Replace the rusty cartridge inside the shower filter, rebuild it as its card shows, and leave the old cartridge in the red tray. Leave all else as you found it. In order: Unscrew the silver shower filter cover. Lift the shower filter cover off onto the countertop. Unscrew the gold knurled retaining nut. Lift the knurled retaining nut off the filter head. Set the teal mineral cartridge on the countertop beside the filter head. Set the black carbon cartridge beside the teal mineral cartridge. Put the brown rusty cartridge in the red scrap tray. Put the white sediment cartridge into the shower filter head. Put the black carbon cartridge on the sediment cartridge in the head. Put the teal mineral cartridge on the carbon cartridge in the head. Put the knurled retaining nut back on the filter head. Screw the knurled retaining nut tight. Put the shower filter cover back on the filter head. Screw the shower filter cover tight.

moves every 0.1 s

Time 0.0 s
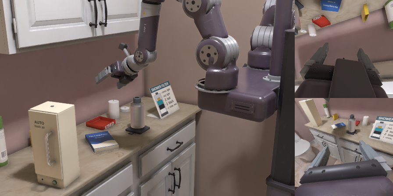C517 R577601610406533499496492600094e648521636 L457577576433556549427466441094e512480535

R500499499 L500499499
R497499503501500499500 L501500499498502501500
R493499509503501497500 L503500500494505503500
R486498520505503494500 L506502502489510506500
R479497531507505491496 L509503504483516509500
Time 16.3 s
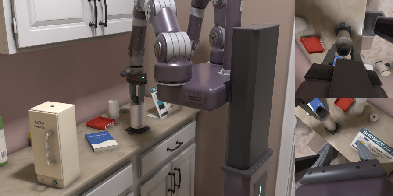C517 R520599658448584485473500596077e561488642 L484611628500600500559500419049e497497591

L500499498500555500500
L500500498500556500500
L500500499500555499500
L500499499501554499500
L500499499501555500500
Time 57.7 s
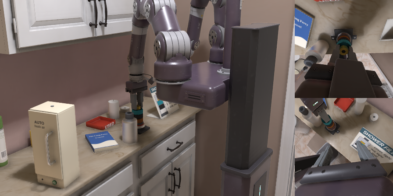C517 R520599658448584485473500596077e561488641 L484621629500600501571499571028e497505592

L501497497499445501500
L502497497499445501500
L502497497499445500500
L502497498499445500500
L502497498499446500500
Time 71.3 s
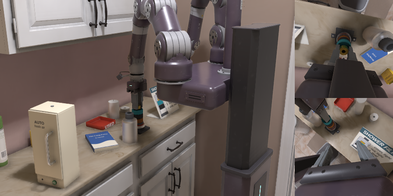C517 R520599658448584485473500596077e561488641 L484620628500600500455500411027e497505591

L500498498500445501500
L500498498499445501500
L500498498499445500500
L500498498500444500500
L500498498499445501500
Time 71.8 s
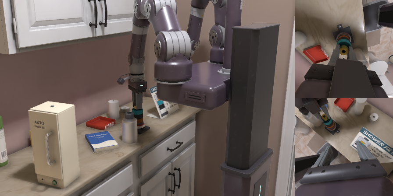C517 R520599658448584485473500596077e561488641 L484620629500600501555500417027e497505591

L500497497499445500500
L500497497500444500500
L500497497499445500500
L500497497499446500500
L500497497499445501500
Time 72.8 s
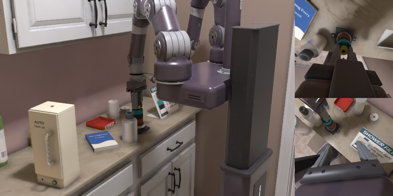C517 R520599658448584485473500596077e561488641 L484620629500600501545499589027e497505591

L501496497499445501500
L501496498499445500500
L501496498499445500500
L501496498499445500500
L501496498500444500500
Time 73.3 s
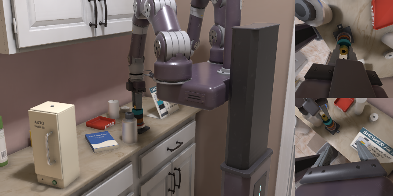C517 R520599658448584485473500596077e561488641 L484620628500600500446500584027e497505591

L501496498499444500500
L501496498499445500500
L501496498500446501500
L501497498500449501500
L500499499500468500500
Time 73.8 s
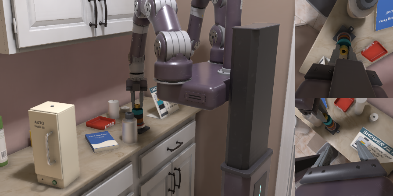C517 R520599658448584485473500596077e561488641 L484619628500600500400500506027e497504591

hold
hold
L500499499500500500500
hold
L500498498
L500492498
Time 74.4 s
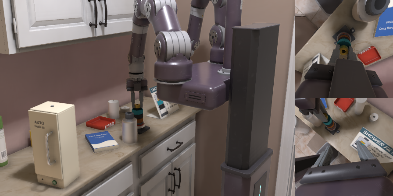C517 R520599658448584485473500596077e561488641 L484619628500600500401500487027e497504591

L500486498500501500500
L498479496500505500500
L495475492500510500500
L490480487500518500500
R499499498 L486488483500524500500
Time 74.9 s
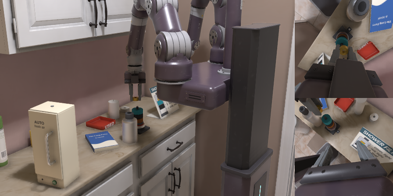C517 R520599658448584485473500596077e561488641 L482610626500600500400500499027e497496586

R494501494 L485494482500526500500
R488503489500499500500 L485497481500526500500
R478506482 L485498480500527500500
R469509474500498501500 L485498481500527500500
R463511469500497502500 L486498481500527500500
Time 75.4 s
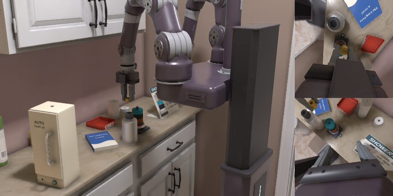C517 R511602651448584484471501596077e555490638 L473607615500600501414500551027e492493580

R461512468 L486498481500527500500
R461512468500498502500 L485499481499527500500
R461512468500497502500 L485498481499527500500
R463511469500497502500 L486498481500527500500
R467510472 L486498482500527500500e488496492
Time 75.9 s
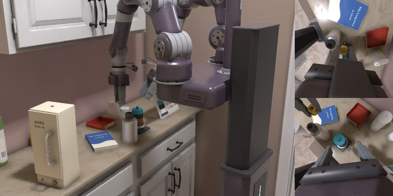C517 R490609634447583481466500594077e542498629 L465607605500600500450500587027e486491575

R474507478500499502500 L486498482500527500500e488497492
R484504486 L486498482500527500500e489498491
R493501493500499501500 L487499482500526500500e491498490
L488498484500523500500e492498491
L492498488500517500500e494499494
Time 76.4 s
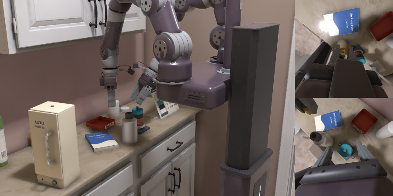C517 R482612627446582480465500594077e537502625 L458607595500600501497499600027e481489570

L495498493500511500500e497499497
L498499496e499500499
L500499499499502501500e500500500
Le501500501
L501499500500500500500
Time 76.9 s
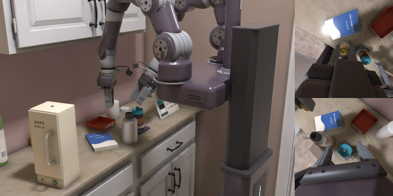C517 R482612627446582480465500594077e537502625 L456606594500600500508500600027e480489569

hold
hold
hold
hold
R501500500
R501500501 L502499500
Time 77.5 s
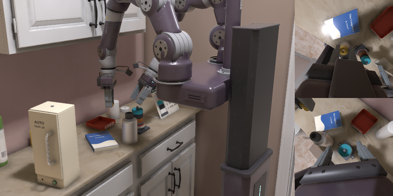C517 R482612627446582480465500594077e537502625 L456606594500600500508500600027e480489569

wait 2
R501499499
hold
R501502499
R501508498
R502516497
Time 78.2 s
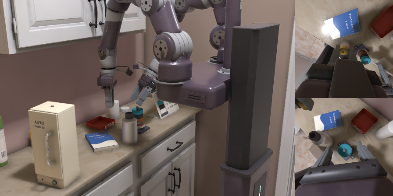C517 R482613627446582480465500594077e537503626 L456606594500600500508500600027e480489569

R502521497
R502521498
R501516498
R501509499
hold
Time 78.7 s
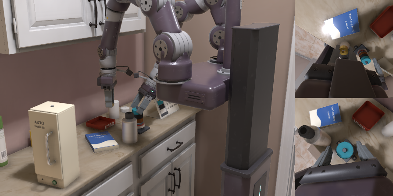C517 R482624626446582480465500594077e535512626 L456606594500600500508500600027e480489569

hold
hold
R501499499500500500471
hold
hold
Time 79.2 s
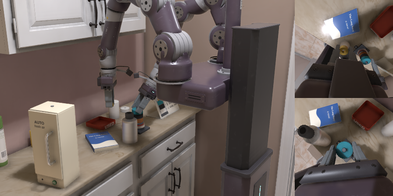C517 R482623627446582480465500594050e535512626 L456606594500600500508500600027e480489569

hold
hold
R501499498500500500497
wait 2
R501491499
R501482499
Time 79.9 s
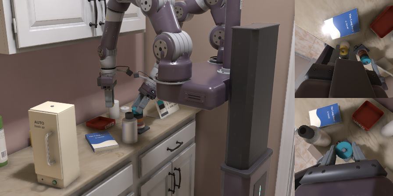C517 R482622627446582480465500594050e535511626 L456606594500600500508500600027e480489569

R502474499
R504470502500501500500
R516475514500505500500
R528484527500508500500
R536496533499509500500
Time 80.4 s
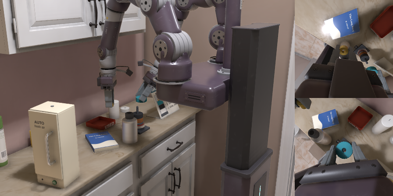C517 R489610633445582484471500596050e542499627 L456606594500600500508500600027e480489569

R536506534500510500500
R531519529500509499500
R523530521500507499500
R514536512e496531521
R507538505501502500500e491533519 Le500501501
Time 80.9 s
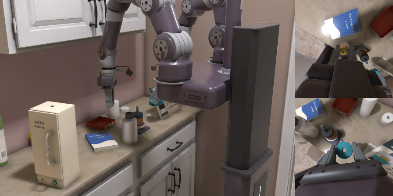C517 R502621647443582490484501599050e547508638 L456606594500600500508500600027e480489569

R504539501e492536513 Le500500502
R502539499
R502536499
R502532499e492531509 Le499500501
R502524499
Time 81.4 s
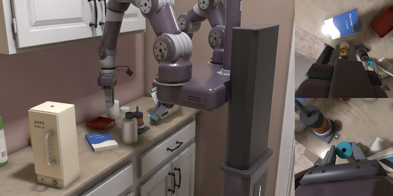C517 R503641647443582491485501599050e543526644 L456606594500600500508500600027e480489569

R501514499
R501506499
hold
hold
hold
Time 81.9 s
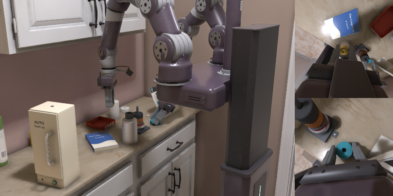C517 R503645647443582491485500599050e542530645 L456606594500600500508500600027e480489569

R501500499500500500525
hold
R500500499
hold
hold
hold
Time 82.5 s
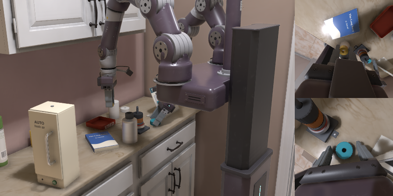C517 R503645647443582491485500599075e542530644 L456606594500600500508500600027e480489569

R501493499
R501484499
R500471500
R499461499
R497455497500499500500
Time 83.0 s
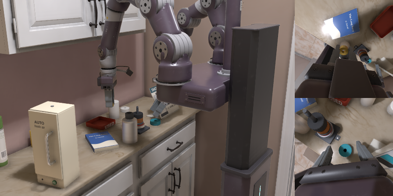C517 R503632647443582492485500599075e544519642 L456606594500600500508500600027e480489569

R494454494500498500500
R490455490500497500500
R484457486499496500500
R476467477499493500500
R469480470500490500500
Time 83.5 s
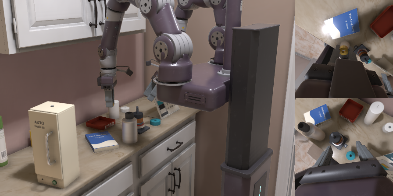C517 R496612640444582488479500598075e543499633 L456606594500600500508500600027e480489569

R465492466500489500500
R467502466499490501500
R477516476499493501500
R490528489
R498534496
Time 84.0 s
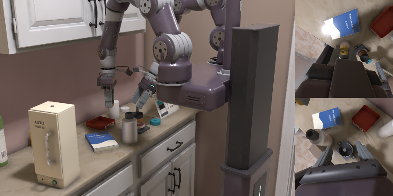C517 R482619627447582480465500594075e533504627 L456606594500600500508500600027e480489569

R501533498
R501525499
R501517499
R502508499
hold
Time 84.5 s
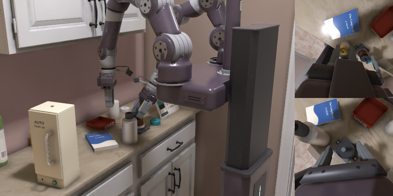C517 R482629627446582480465500594075e530516629 L456606594500600500508500600027e480489569

hold
R501500500500500500472
hold
R500499499
hold
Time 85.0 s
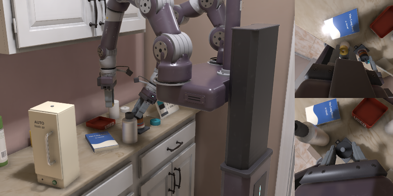C517 R482629627447582480466500594050e530516629 L456606594500600500508500600027e480489569

hold
hold
R501491498
R501482498
R501473499
R501467499
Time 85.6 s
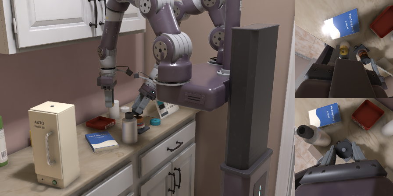C517 R482622627446582480465500594050e532509628 L456606594500600500508500600027e480489569

R504465503500501500500
R510468509500502500500
R524480521500506500500
R535493533500510500500
R539506536500511500500
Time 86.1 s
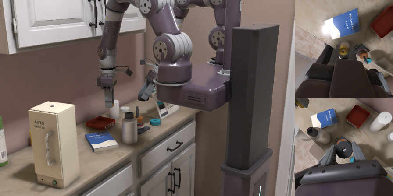C517 R491609636445582485474500597050e542497631 L456606594500600500508500600027e480489569

R535515532500510500500
R526526524500507500500
R517535514500504499500
R509539506
R503539501501502500500
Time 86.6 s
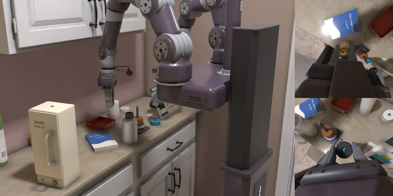C517 R503624647443582490484501599050e546510641 L456606594500600500508500600027e480489569

R502537499
R502533498
R502524499
R501514499
R501506499
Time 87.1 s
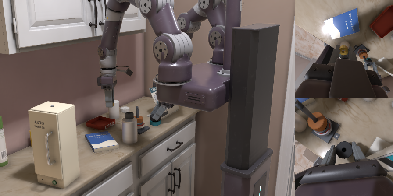C517 R503640647443582491485500599050e544525643 L456606594500600500508500600027e480489569

hold
hold
R501500499500500500525
hold
hold
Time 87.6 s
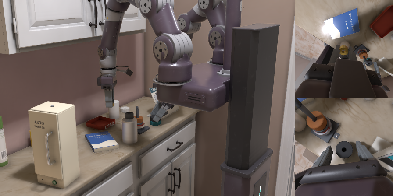C517 R503640647443582492486500599075e544525643 L456606594500600500508500600027e480489569

hold
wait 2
R500492499
R500483500
R500470500
R499460498500499500500
